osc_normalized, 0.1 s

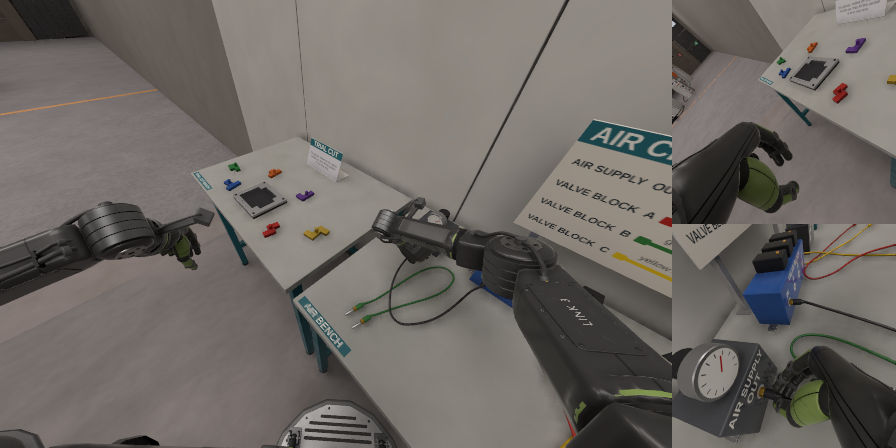R 603 -253 51, 65 -34 -68, -67 -68 -31, 2, tips 13 37 124, 24 56 125, 5 52 124, -10 40 62, -21 40 55. L 400 358 205, 0 0 -100, -89 -46 0, 28, tips 15 -26 124, 23 -68 125, 6 -68 126, -10 -41 66, -21 -39 59. Base. Camera 99 10 630, 71 3 -70, 5 -100 0

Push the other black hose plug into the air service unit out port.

[-0.009, 0.012, -0.009, 0.002, 0.004, 0.000, 0.63, 0.000, -0.056, 0.006, 0.006, 0.040, 0.000, 0.000, 0.045, 0.000, 0.000, 0.000, 0.000, 0.001, -0.006, 0.006, 0.034, -0.131, -0.005, 0.000, 0.011, -0.102, 0.42, 0.000, 0.000, 0.000, 0.000, 0.000, 0.000, 0.000, 0.000, 0.000, 0.000, 0.000, 0.000, 0.000, 0.000, 0.000, 0.000, 0.000, 0.000]
